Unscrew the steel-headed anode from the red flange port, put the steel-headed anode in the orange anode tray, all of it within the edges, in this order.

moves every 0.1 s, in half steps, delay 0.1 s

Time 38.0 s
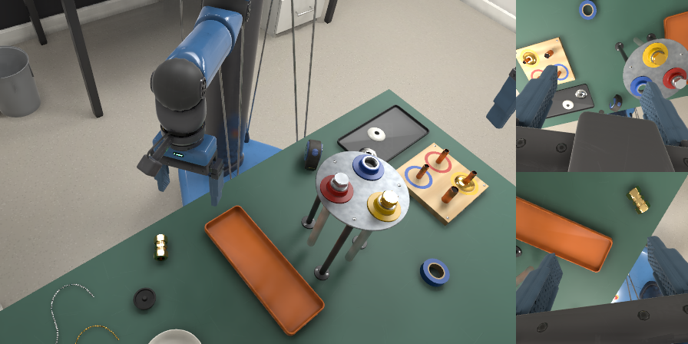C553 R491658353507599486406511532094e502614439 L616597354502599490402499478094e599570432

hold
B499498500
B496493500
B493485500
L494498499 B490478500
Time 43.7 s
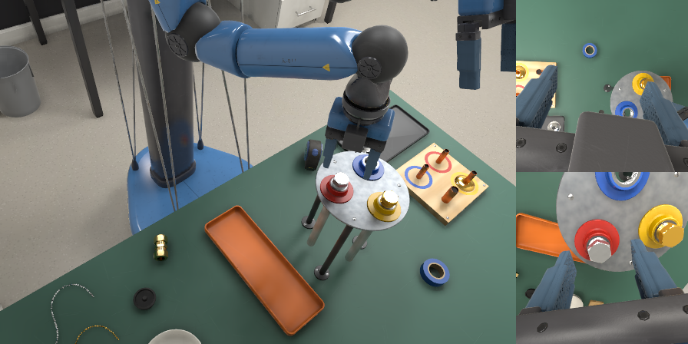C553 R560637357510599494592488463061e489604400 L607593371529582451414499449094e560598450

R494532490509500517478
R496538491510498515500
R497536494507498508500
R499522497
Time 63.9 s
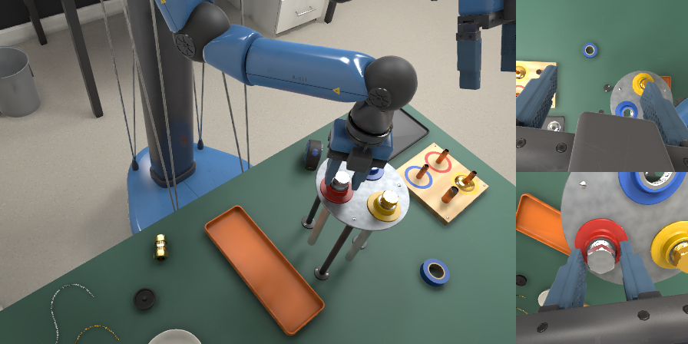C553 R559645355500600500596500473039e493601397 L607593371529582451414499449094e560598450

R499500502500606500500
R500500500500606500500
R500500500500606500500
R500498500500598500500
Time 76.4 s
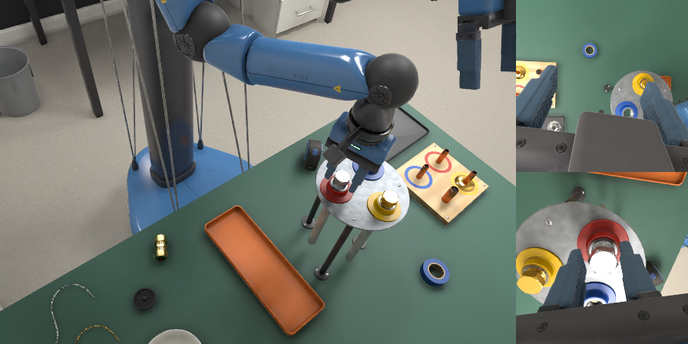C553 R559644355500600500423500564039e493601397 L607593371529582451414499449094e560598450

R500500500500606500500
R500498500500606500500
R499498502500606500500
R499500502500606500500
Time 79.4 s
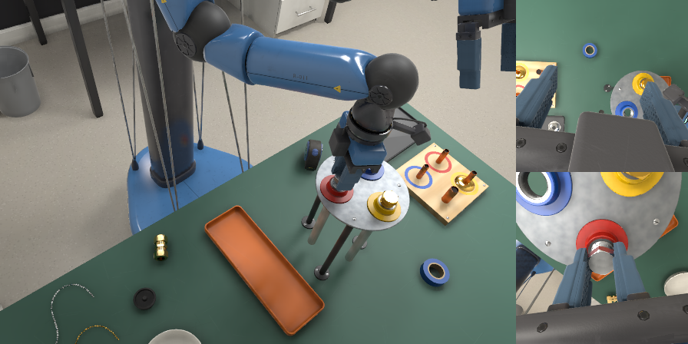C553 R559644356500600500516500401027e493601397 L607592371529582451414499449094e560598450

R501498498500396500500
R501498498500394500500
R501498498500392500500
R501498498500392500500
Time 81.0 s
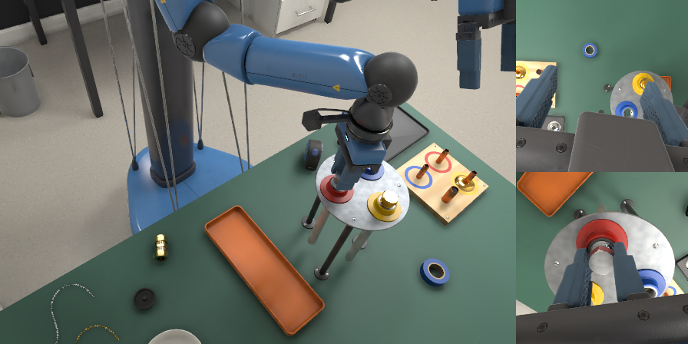C553 R559644356500600500478500597027e493601397 L607592371529582451414499449094e560598450

R501496498500394500500
R501494498500392500500
R501494498500392500500
R501494498500394500500
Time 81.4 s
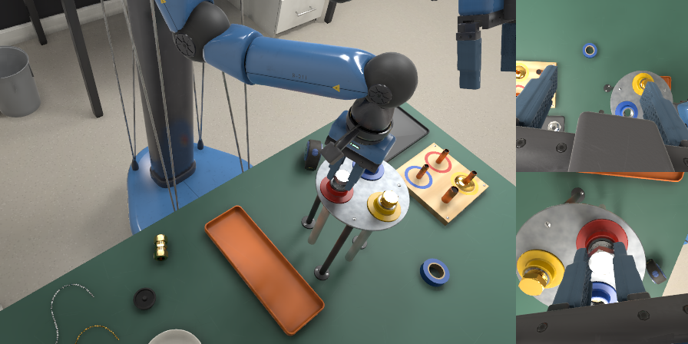C553 R559644355500600500414500551027e493601397 L607593371529582451414499449094e560598450

R501492498500396500500
R501492498500394500500
R501492498500394500500
R500492500500402500500
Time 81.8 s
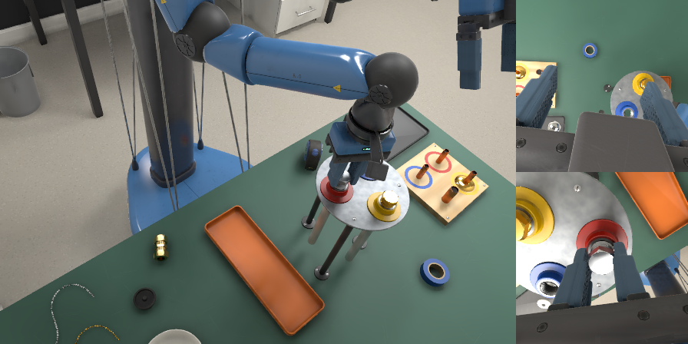C553 R559643355500600500404500473027e493601397 L607593371529582451414499449094e560598450

R500496500498440499500
R499498502500478500500
hold
hold
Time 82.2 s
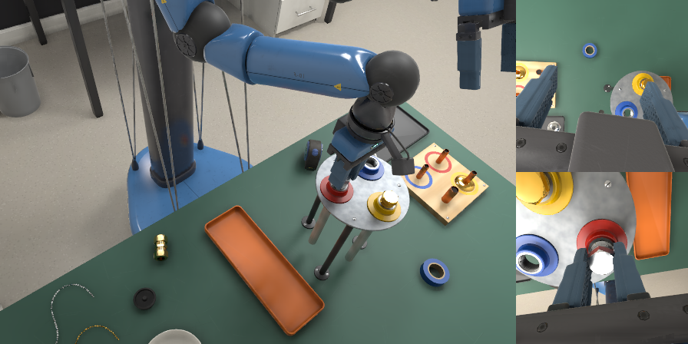C553 R559643355500600500420500439027e493601397 L607593371529582451414499449094e560598450

R500502500
R500504500500500500512
R499502502
hold
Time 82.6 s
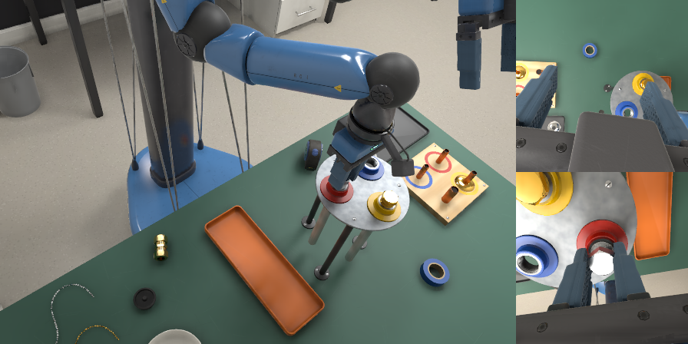C553 R559644355500600500420500439027e493601397 L607593371529582451414499449094e560598450

hold
hold
hold
R500500500498500499500
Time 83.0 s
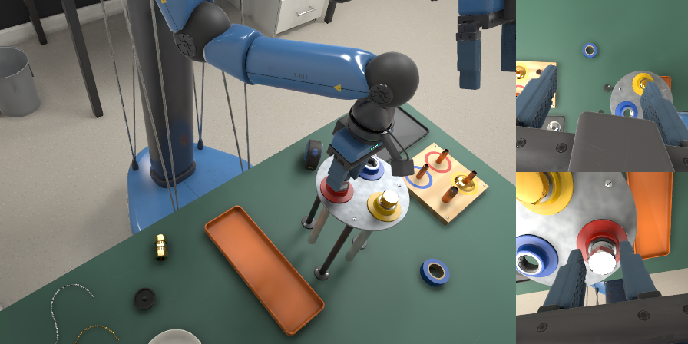C553 R559643355500600500420500440039e493601397 L607593371529582451414499449094e560598450

R501502498489500491500
R501502498479500484500
R498498499474500481500
R500498500471500479500
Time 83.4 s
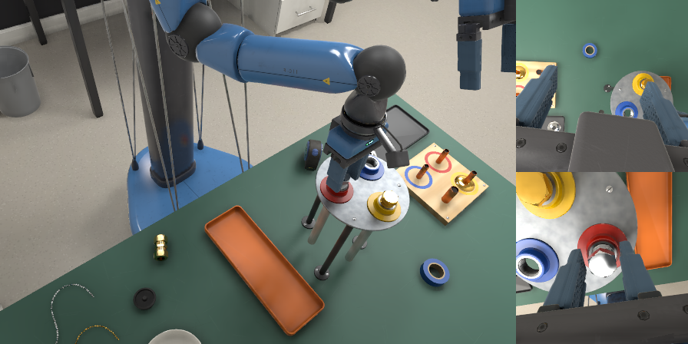C553 R560644355508599490420500439039e489604400 L607593371529582451414499449094e560598450

R501500498469500478500
R501500498470500476500
R501498498470500476500
R501500498470500476500
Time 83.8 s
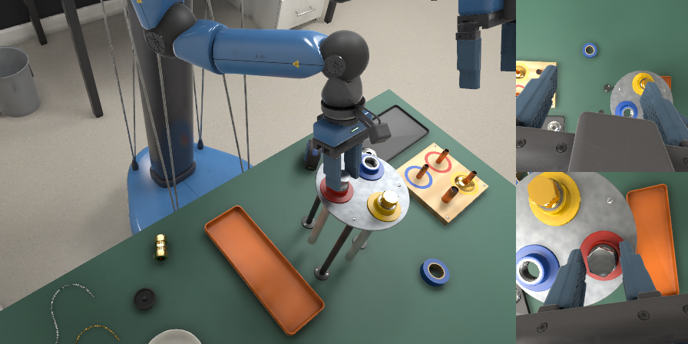C553 R560644355524591468420500440039e478609408 L607592371529582451414499449094e560598450

R502500497472500477500
R503498499471500479500
R501498498474500481500
R501498498479500484500
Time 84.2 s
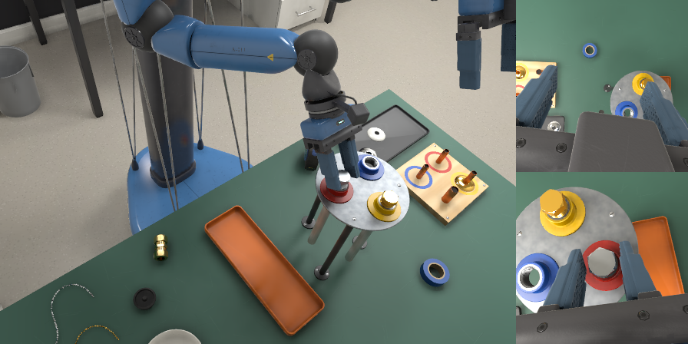C553 R560643354538577449420500440039e467613415 L607592371529582451414499449094e560598450

R501498498489500491500
hold
R500500500498500499500
R500500500500500500461
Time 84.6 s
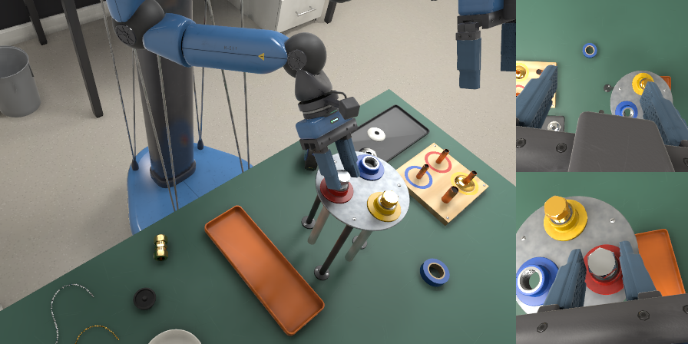C553 R560643354542571444420500440039e463613418 L607592371529582451414499449094e560598450

R499500502
hold
hold
hold
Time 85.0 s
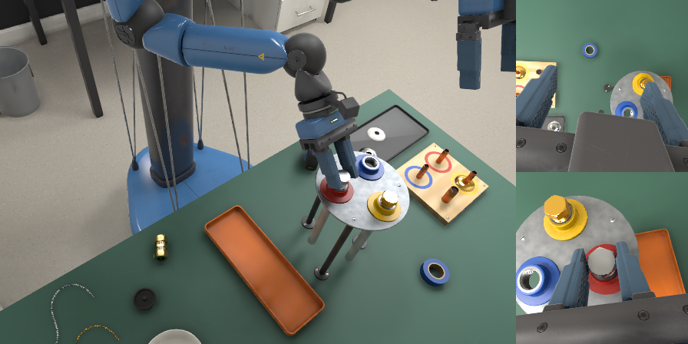C553 R560643354542571444420500440027e463613418 L607593371529582451414499449094e560598450

hold
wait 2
R500482500
R500460500
R500438500
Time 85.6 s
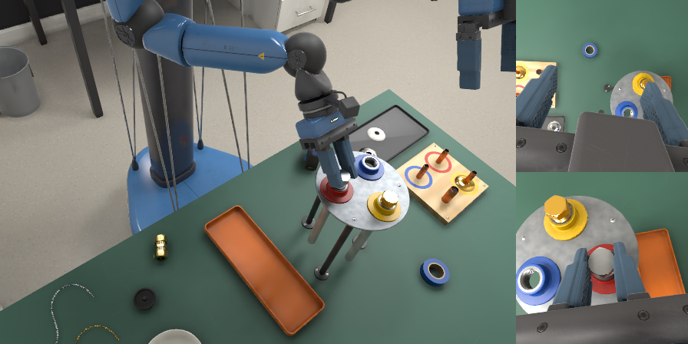C553 R560642354542571444420500440027e463613418 L607593371529582451414499449094e560598450

R500424500
R502408501
R502400501
R502396501
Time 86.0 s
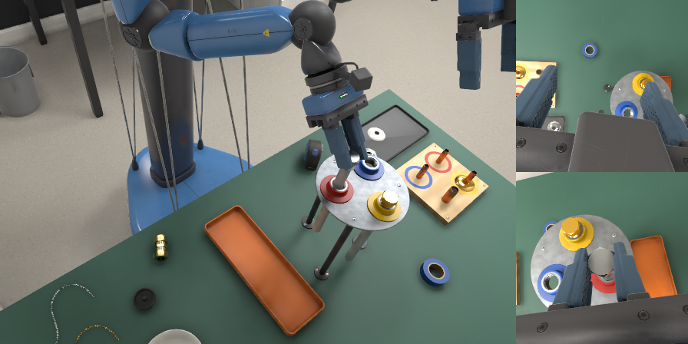C553 R560626354542571444420500440027e467613416 L607592371529582451414499449094e560598450

R500396500
R501394498
R501394498
R500398500
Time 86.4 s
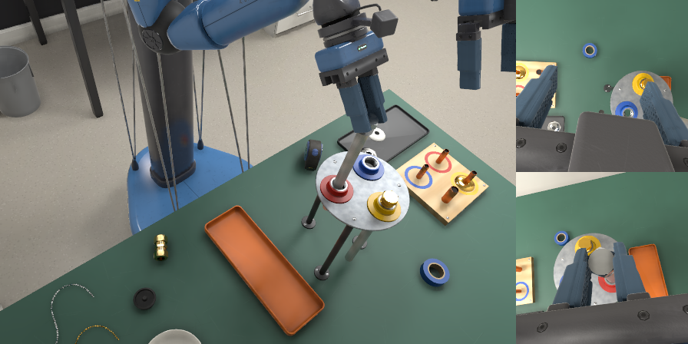C553 R560604354542571444420500439027e477610412 L607593371529582451414499449094e560598450

R500404500
R498422499497502498500
R496442495494502499500
R491468492490502501500
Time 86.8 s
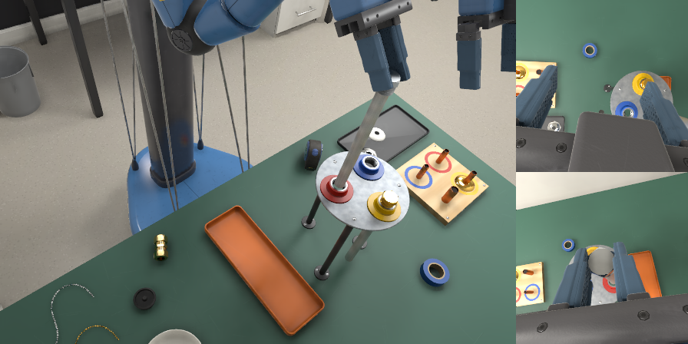C553 R560584354542571443420499440027e490605406 L607593371529582451414499449094e560598450

R485488489487502502500
R484502488486504501500
R483510486485502503500
R479520484484502504500
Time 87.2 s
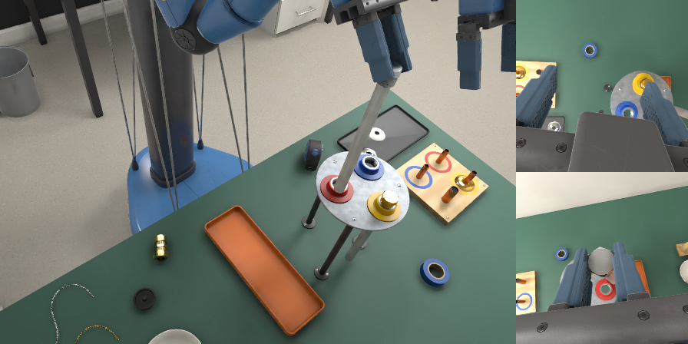C553 R558580352540566436419493442027e489605407 L607593371529582451414499449094e560598450

R476528482483502502500
R473540478484498500500
R472554477487496499500
R473572478492496493500
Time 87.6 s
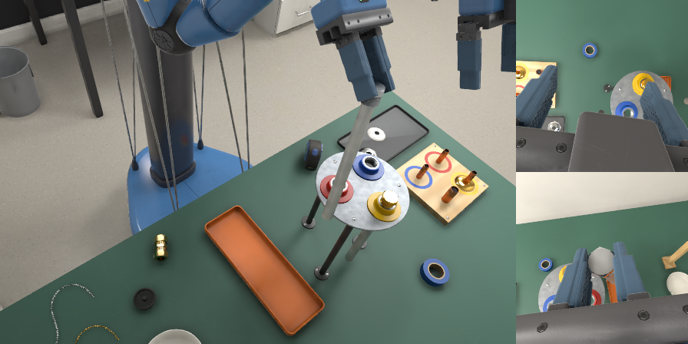C553 R553587347539558429419485443027e478610411 L607593371529582451414499449094e560598450

R473584478499498490500
R473590478502498488500
R475592479501498487500
R472592480497498489500
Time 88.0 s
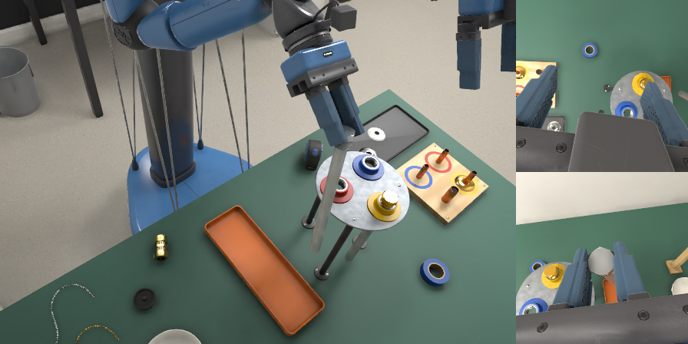C553 R547605342545553428419489442027e460614418 L607592371529582451414499449094e560598450

R470592480494496490500
R471592481494494490500
R473592482494494490500
R477584484499496490500
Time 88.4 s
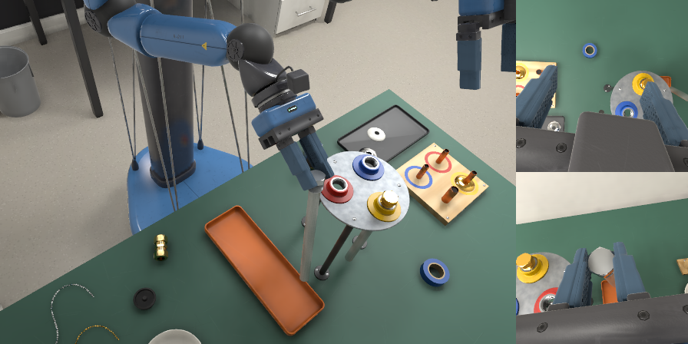C553 R541625337552546428421494439027e448614426 L607593371529582451414499449094e560598450

R481576485501498491500
R490558490501500494500
R496538495
R498518499
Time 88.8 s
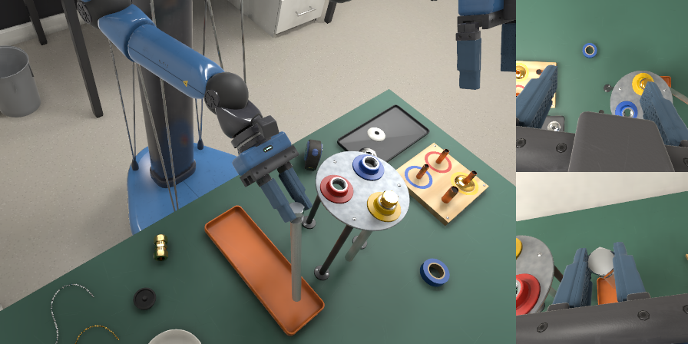C553 R537642334556542429422499438027e445613429 L607593371529582451414499449094e560598450

R499504502501500498500
R499498502
hold
R500500500
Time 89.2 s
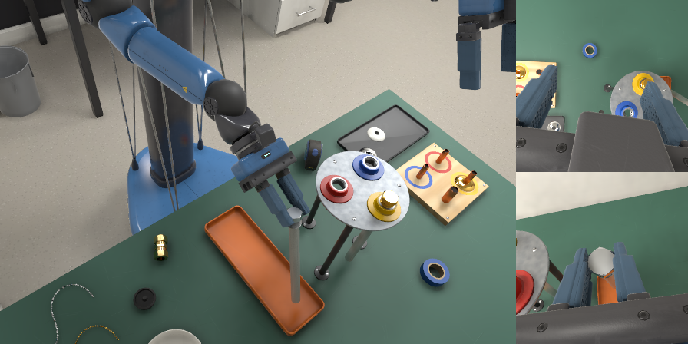C553 R537645334556542429422500438027e445613429 L607593371529582451414499449094e560598450

R498512499498502499500
R498526499
R498530499
R497526501
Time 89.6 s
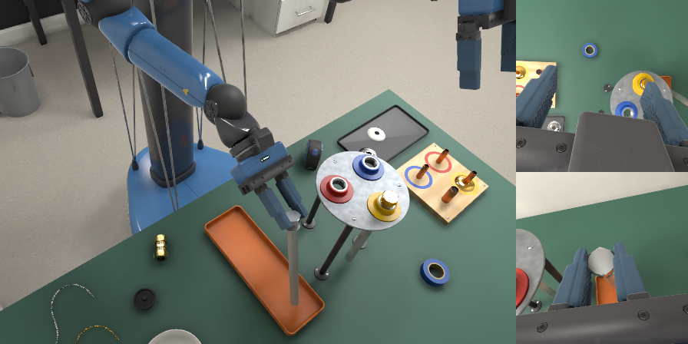C553 R537648334556542428421500438027e445613429 L607593371529582451414499449094e560598450

R497520505
R492514509501500503500
R483514522502500504500
R471522534506500506500
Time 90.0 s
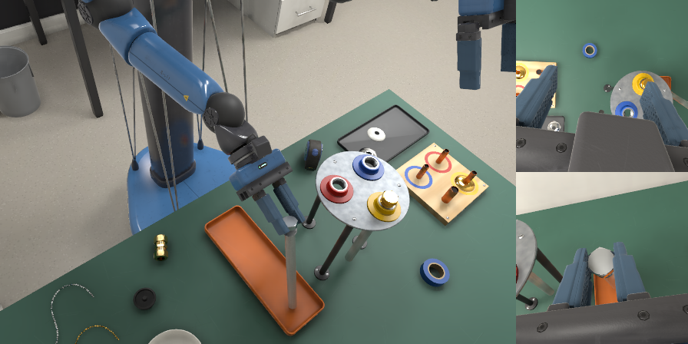C553 R537652334556542428421500438027e445613429 L607592371529582451414499449094e560598450

R461532547509500508500
R455542555513502510500
R452552560513502510500
R452558560513500510500
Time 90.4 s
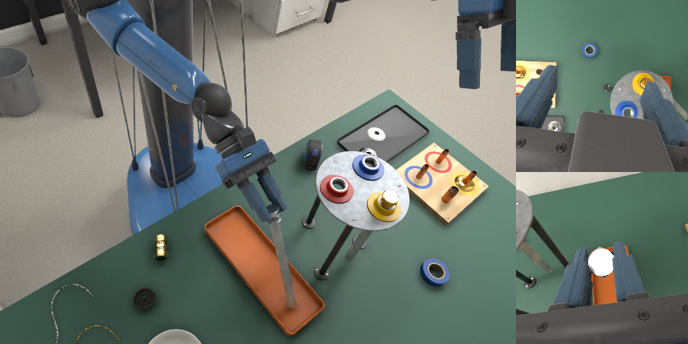C553 R529657344554547430421500439027e438611435 L607592371529582451414499449094e560598450

R456564558515500511500
R458570554515500511500
R460578551513500510500
R466582543512500511500
